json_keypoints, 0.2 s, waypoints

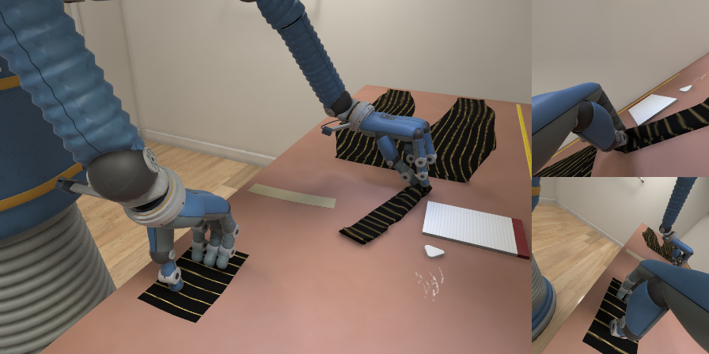R 550 41 26, -2 0 -100, -4 100 0, 58, tips 26 33 198, 37 117 200, 7 117 200, -22 117 194. L 891 599 41, 54 -6 -84, -84 8 -54, 0, tips 26 -58 199, 31 -82 200, 11 -72 101, -19 -69 90. Camera 952 -403 521, -42 78 -46, 88 47 0
{"right": {"points": [552.6, 40.9, 146.0, 551.9, 2.1, 26.0, 548.9, 79.8, 26.1], "thumb": [26.4, 33.2, 198.0], "index": [36.9, 117.0, 199.7], "middle": [7.5, 116.8, 199.6], "ring": [-21.9, 117.2, 193.7]}, "left": {"points": [826.1, 606.7, 142.4, 882.4, 600.0, 36.1, 899.1, 598.4, 46.9], "thumb": [26.1, -57.6, 198.9], "index": [30.9, -82.1, 200.0], "middle": [10.8, -71.9, 101.3], "ring": [-19.2, -68.5, 90.1]}}

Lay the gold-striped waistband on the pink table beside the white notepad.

{"right": {"points": [552.4, 40.5, 142.7, 551.2, 0.6, 22.7, 548.2, 80.1, 22.7], "thumb": [26.3, 32.7, 198.3], "index": [36.8, 116.6, 200.0], "middle": [6.6, 118.8, 199.7], "ring": [-21.9, 117.2, 193.8]}, "left": {"points": [826.5, 614.6, 133.5, 883.5, 609.1, 27.6, 900.2, 607.6, 38.5], "thumb": [28.3, -84.5, 189.9], "index": [34.7, -58.0, 190.9], "middle": [10.9, -71.9, 101.2], "ring": [-19.3, -68.5, 90.0]}}
